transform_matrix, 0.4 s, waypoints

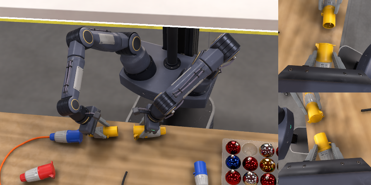R 542 -95 49, -22 48 -85, 97 15 -17, 44. L 480 52 46, 11 -42 -90, -92 -39 7, 49. Base. Camera 1333 486 1564, -54 -27 -80, -38 92 -6
right matrix: -0.051 0.973 -0.225 0.542 0.866 0.155 0.476 -0.095 0.498 -0.171 -0.851 0.049; gripper: 0.044
left matrix: 0.382 -0.918 0.107 0.480 -0.822 -0.390 -0.415 0.052 0.423 0.071 -0.903 0.046; gripper: 0.049
base: 0.000 0.000 0.000

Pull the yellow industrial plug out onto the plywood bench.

right matrix: -0.057 0.972 -0.226 0.543 0.869 0.160 0.469 -0.106 0.492 -0.169 -0.854 0.047; gripper: 0.036
left matrix: 0.382 -0.918 0.107 0.480 -0.821 -0.390 -0.418 0.051 0.425 0.072 -0.902 0.047; gripper: 0.040
